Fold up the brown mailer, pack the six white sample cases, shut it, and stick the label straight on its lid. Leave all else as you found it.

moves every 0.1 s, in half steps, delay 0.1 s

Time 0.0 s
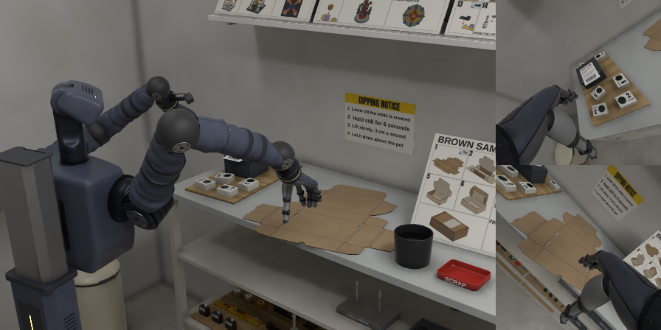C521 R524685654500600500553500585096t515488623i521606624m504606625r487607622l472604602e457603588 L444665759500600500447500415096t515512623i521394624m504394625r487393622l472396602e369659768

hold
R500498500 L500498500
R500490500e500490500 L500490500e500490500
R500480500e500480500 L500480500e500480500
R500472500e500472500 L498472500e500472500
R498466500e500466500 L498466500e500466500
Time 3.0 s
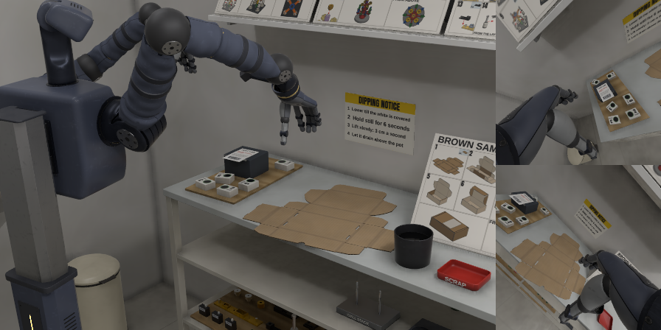C521 R524629654500600500553500585096t515488623i521606624m504606625r487607622l472604602e456549588 L444609759500600500447500415096t515512623i521394624m504394625r487393622l472396602e369604767

R500462500e500462500 L498462500e500462500
R498468500e502464499 L500468500e498466501
R498476500e506466499 L500476500e498472501
R500486500e504478499 L500486500e498484501
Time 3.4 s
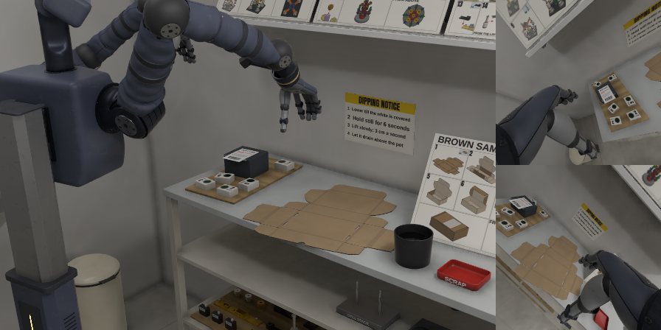C521 R524621654500600500553500585096t515488623i521606624m504606625r487607622l472604602e456541588 L444601759500600500447500415096t515512623i521394624m504394625r487393622l472396602e369596767

hold
hold
hold
hold
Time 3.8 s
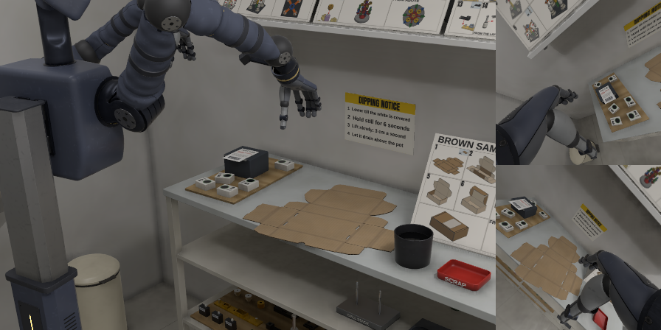C521 R524620654500600500553500585096t515488623i521606624m504606625r487607622l472604602e457538588 L444600759500600500447500415096t515512623i521394624m504394625r487393622l472396602e369594768

hold
hold
B500500496
B500500490
L500498500 B501500483
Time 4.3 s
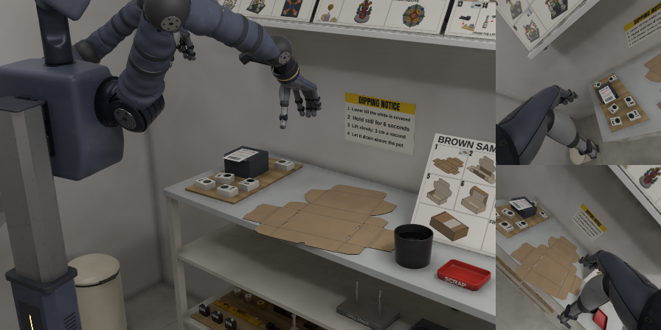C521 R524619654500600500553500585096t515488623i521606624m504606625r487607622l472604602e457538587 L444600758500600500447500415096t515512623i521394624m504394625r487393622l472396602e369594768

B502500476
B502500470
R500500498 L502500499 B501500464
B502500458
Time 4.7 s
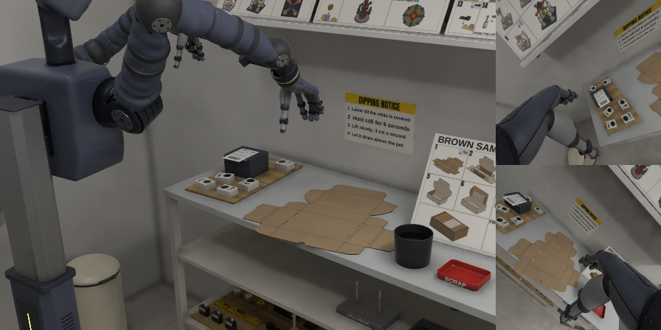C521 R524619644500600500559500581096t515488623i521606624m504606625r487607622l472604602e453538582 L452600754500600500441500419096t515512623i521394624m504394625r487393622l472396602e378594768

B502500453
B502500448
R500498498 B503500442
B503500437
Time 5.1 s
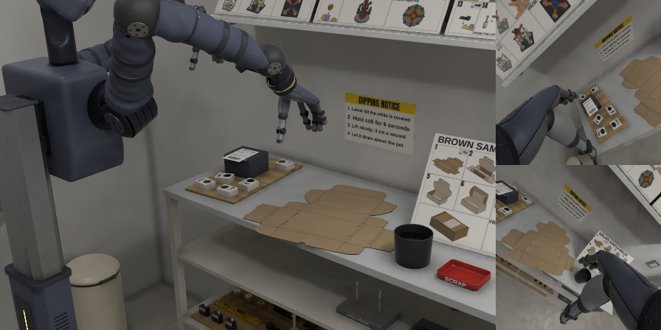C521 R522619622500600500570500571096t515488623i521606624m504606625r487607622l472604602e443538572 L467600742500600500430500429096t515512623i521394624m504394625r487393622l472396602e395594766

L500500498 B503500434
B504500430
B504500426
R498500500 B503500423
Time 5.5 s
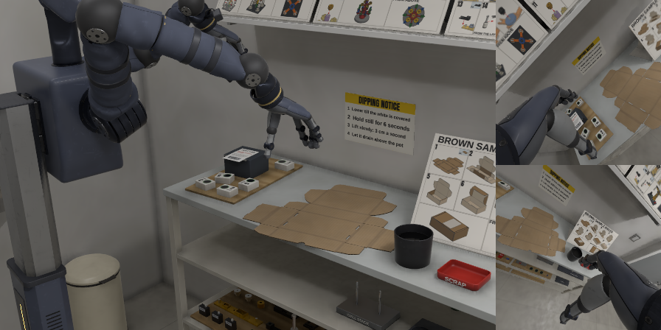C521 R515619593500600500583500556096t515488623i521606624m504606625r487607622l472604602e427538560 L485600721500600500417500444096t515512623i521394624m504394625r487393622l472396602e419594760

B504500421
B504500420
L500498500 B504500418
B504500417
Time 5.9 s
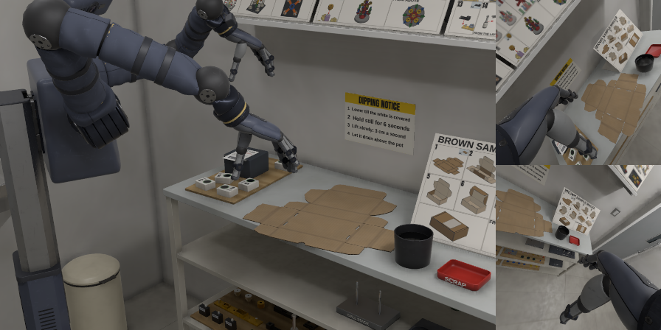C521 R498619562500600500594500534096t515488623i521606624m504606625r487607622l472604602e404538551 L500600693500600500406500466096t515512623i521394624m504394625r487393622l472396602e446594747

B504500416
B504500416
L498500500 B504500417
B504500419
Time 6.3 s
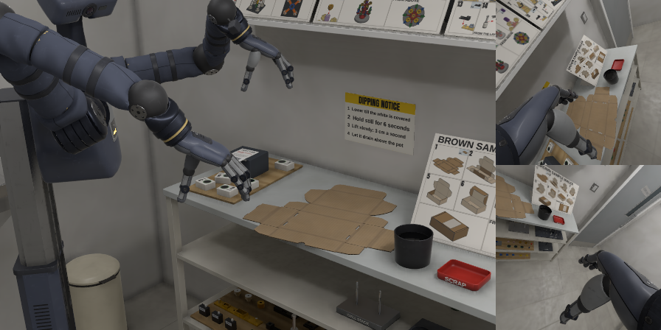C521 R473619534500600500600500509096t515488623i521606624m504606625r487607622l472604602e379538547 L508600661500600500400500491096t515512623i521394624m504394625r487393622l472396602e469593726

B504500420
B504500422
B504500425
B504500429
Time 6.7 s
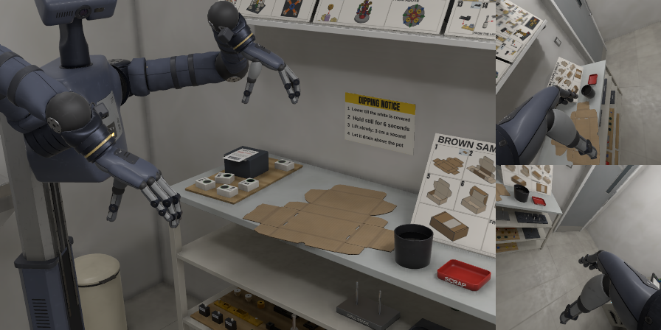C521 R443619513500600500599500485096t515488623i521606624m504606625r487607622l472604602e355538549 L508600628500600500401500515096t515512623i521394624m504394625r487393622l472396602e486593701

B503500433
B503500437
B503500442
B503500447
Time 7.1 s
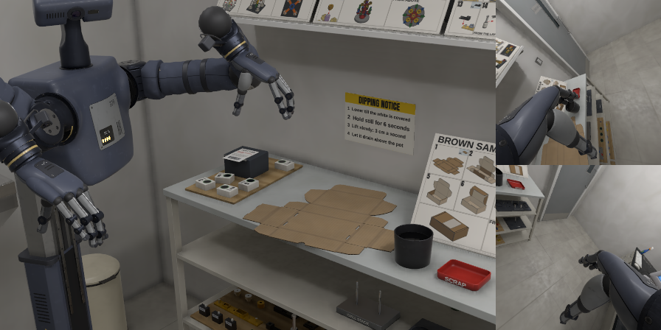C521 R414619503500600500593500464096t515488623i521606624m504606625r487607622l472604602e336538556 L501600601500600500407500536096t515512623i521394624m504394625r487393622l472396602e496594677

L501500502 B502500452
R502500500 B502500457
B502500463
L501498502 B502500470
